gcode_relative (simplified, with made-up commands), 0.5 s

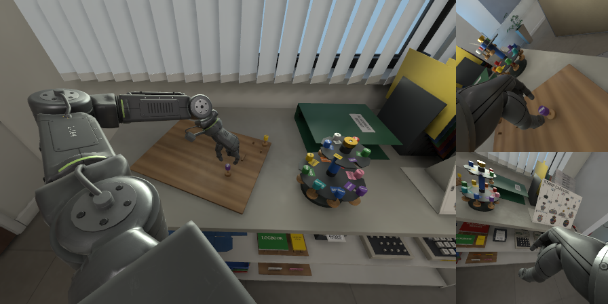R 423 -299 203, -7 26 -96, 97 25 0, 26, tips 13 13 104, 13 66 106, 5 37 62, -8 34 56, -18 33 50. L 388 389 86, 0 0 -100, -51 86 0, 22, tips 12 -15 104, 13 -64 105, 5 -36 62, -8 -34 55, -18 -33 50. Base. Head 49 45. Camera 105 62 554, 46 54 -70, 76 -65 0

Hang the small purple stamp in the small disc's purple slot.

T1 G91 G1 X0.0 Y0.0 Z0.0 A0.0 B0.0 C0.0 S25.4
T2 G91 G1 X-0.3 Y-0.7 Z-24.2 A0.0 B0.0 C0.0 S13.9
T2 M100 (thumb) -0.1 -5.1 0.0
T2 M100 (index) -0.3 5.8 0.0
